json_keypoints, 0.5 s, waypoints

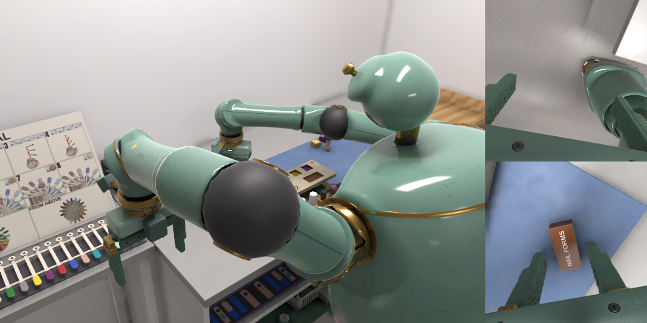R 639 -5 49, 1 0 -100, 81 59 0, 47. L 328 437 217, 0 0 -100, 0 -100 0, 110. Base. Camera -184 672 745, 64 -56 -52, -66 -75 0
{"right": {"points": [638.0, -5.3, 169.4, 611.3, -25.1, 49.2, 665.9, 14.3, 49.5]}, "left": {"points": [328.8, 437.4, 337.2, 328.5, 372.4, 217.2, 328.4, 502.4, 217.2]}, "base": [0.0, 0.0, 0.000]}

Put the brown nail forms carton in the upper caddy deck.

{"right": {"points": [637.1, -4.6, 148.1, 610.8, -24.0, 27.9, 666.0, 14.6, 28.4]}, "left": {"points": [328.2, 437.5, 336.7, 328.2, 372.5, 216.6, 328.1, 502.5, 216.7]}, "base": [-0.1, 0.4, 0.001]}
